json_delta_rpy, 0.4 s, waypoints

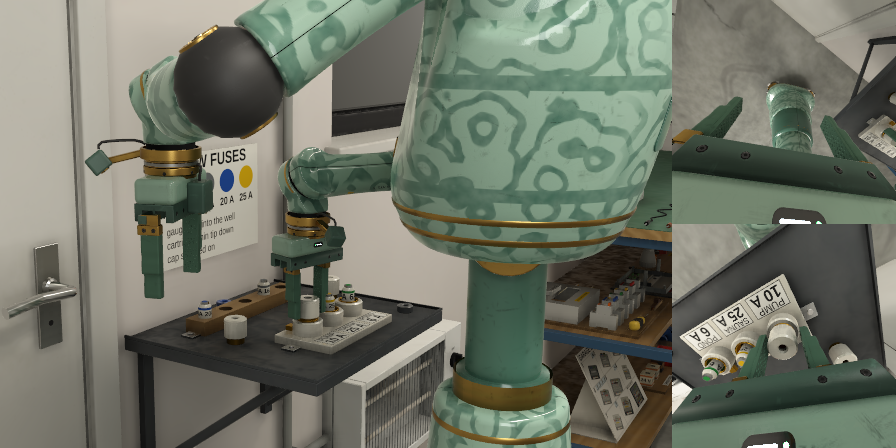R 309 -215 956, 1 -1 -100, 56 83 -1, 43. L 386 144 1096, 0 0 -100, 0 -100 0, 110. Base. Camera -5 1125 1369, 19 -96 -20, -98 -20 1

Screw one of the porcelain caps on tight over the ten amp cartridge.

{"right": {"position": {"x": 0.1, "y": -0.2, "z": 0.1}, "rotation": {"roll": 0.3, "pitch": 0.3, "yaw": 55.2}}, "left": {"position": {"x": -0.1, "y": -0.1, "z": -0.1}}, "base": {"forward": 0.0, "left": -0.1, "turn_left": 0.0}}
